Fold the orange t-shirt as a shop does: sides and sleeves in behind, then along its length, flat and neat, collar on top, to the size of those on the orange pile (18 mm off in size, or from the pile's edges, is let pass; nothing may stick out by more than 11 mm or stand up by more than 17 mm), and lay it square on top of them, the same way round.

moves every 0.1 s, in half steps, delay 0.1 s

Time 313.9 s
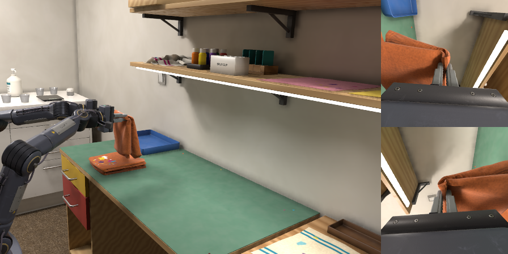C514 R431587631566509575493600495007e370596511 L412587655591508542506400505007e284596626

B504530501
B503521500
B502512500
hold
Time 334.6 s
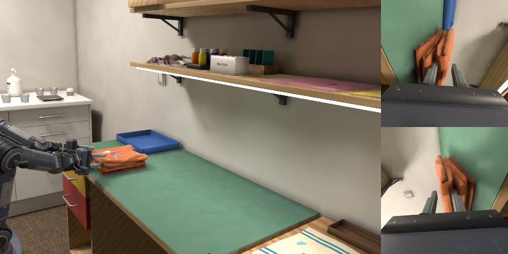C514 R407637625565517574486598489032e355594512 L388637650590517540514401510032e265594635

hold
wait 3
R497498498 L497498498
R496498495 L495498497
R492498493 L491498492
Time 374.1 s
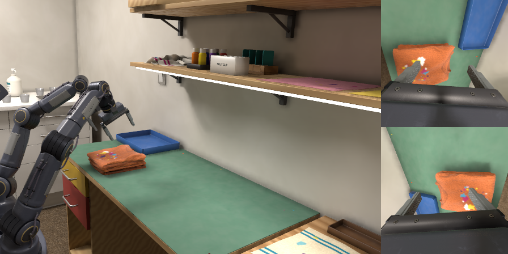C514 R428604630536587533427548451107e384597550 L399604669543587524568451554107e309597651

R487484499 L497484489
R491490500 L498490492501500498500
hold
hold
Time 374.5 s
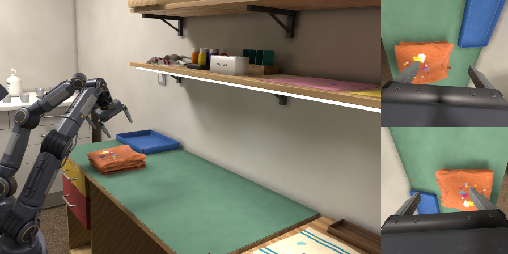C514 R426602631536587533428549451110e383597552 L399602667544586525568450554110e310597649

hold
R499500502502500501496 L503500499500500500496
R502502505502500501485 L507502499497500501486
R506508510 L512508500
R507512516501500503471 L515512502497500501478
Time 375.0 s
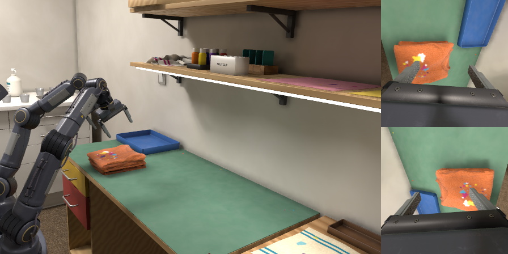C514 R426602631536587534427549451110e383597552 L400602667544587524568451555103e311597649

R508514518502500505500 L520514502496500500500
R509518521502498505476 L523518504496500500484
R509520521 L524520502496500500500
R511522522502500505483 L524522502495502502483
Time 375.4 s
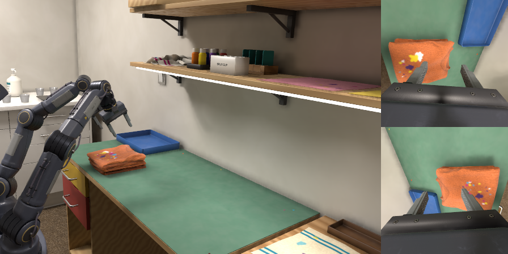C514 R428606636533588535426547451065e385599556 L405606668543588521568453556066e315599650

R512522520502500505500 L523522504495502502500
R510524519502500505484 L523524504496500500483
R508524518503500504500 L520524502494500499500
R508526518502498505483 L519528504493500501483
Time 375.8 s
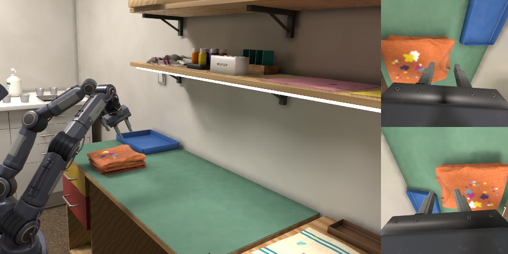C514 R431610640530589535425545452036e387600558 L409610669543589518569455557037e319601651

R509528517502498505500 L519528504495500502500
R509530517502500505486 L519528504496500500486
R508528514503500504500 L517528503496502500500
R508530514500500504494 L516530504496500500494
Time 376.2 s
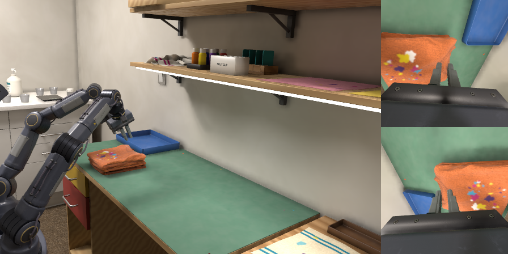C514 R433617644526589537423542452005e390603560 L414617670543590514569458559005e321603653

R507530513501500503500 L515532502496500500500
R507532513501500503500 L514532503
R508532511 L512532502
R508536511 L512536502
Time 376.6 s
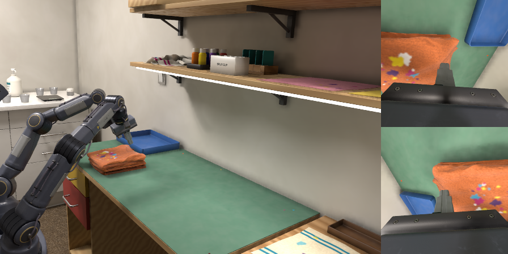C514 R435623647524590537422541452000e392604560 L417624670542590511569460560000e322604655

R505532507 L510534503
R503528506 L505528503
R503520504 L503518502
R501512503 L502512501
